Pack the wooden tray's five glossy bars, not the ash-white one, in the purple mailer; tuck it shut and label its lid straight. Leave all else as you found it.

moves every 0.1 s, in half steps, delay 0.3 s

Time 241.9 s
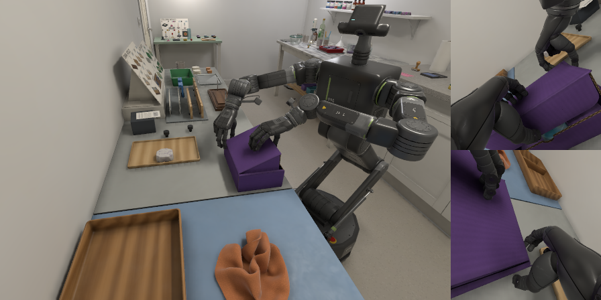C533 R502628470500600500448500414055t515512624i524583626m507582625r490540566l478539560e532597565 L534618445472596494594529518070t515497624i521413625m504411625r487415622l473416609e630582398

R487454509500502502500 L532510505503500488500t500499500i500502500m500502500
R476452521492508508500 L535508506503500486500t501495501i500504501m500502500l500497500
R467458533486514515500 L535506506502500482500t500499500i500500501m500503500r500496500l500493500
R460466546478522522500 L525506506504500474500m500505500
R455472553476526525500 L513506505505500468500r500496500
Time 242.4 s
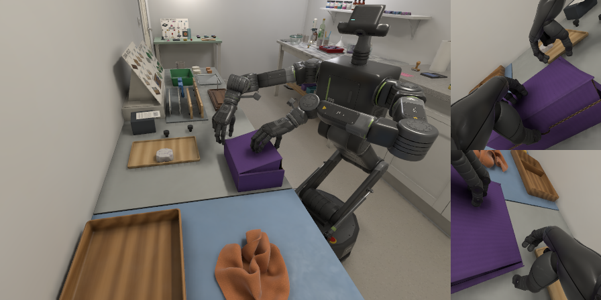C533 R500621471499600499448499415055t515512624i524583626m507582625r490540566l478539560e531594566 L538620446478597496596523519072t515497624i521411625m504408625r487415622l473416609e631582398

R452474556473528527500e512510571 L505508503507500471500m500506500
R450474554473528527500 L504508501506500477500m500505500
R453474552473528527500 L504504501503500486500e488488507
R453476552473528527500 L502498499m500503500
R452476556475528527500 L504486499i500501499
